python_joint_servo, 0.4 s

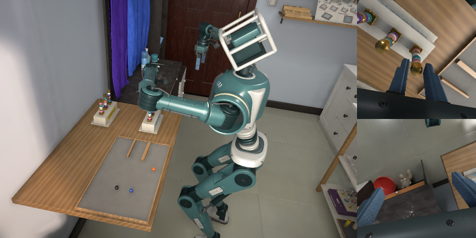R joints 123 72 -86 125 -60 112 -121, 302 -291 300, 0 0 -100, 0 100 0, 110. L joints 101 24 -98 94 100 -87 104, 458 62 150, -1 0 -100, -57 82 1, 25. Torso joints 329. Base. Camera -13 1121 883, 23 -79 -57, -94 -34 10
right.servo_j([2.142, 1.258, -1.506, 2.175, -1.048, 1.951, -2.114])
right.gripper.move(0.110)
left.servo_j([1.757, 0.412, -1.702, 1.643, 1.747, -1.511, 1.824])
left.gripper.move(0.025)
torso.move(0.329)
base.move(0.000, 0.000, 0.000)

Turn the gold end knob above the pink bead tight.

right.servo_j([2.140, 1.261, -1.507, 2.178, -1.049, 1.950, -2.115])
left.servo_j([1.796, 0.405, -1.756, 1.644, 1.779, -1.471, 2.663])
torso.move(0.330)
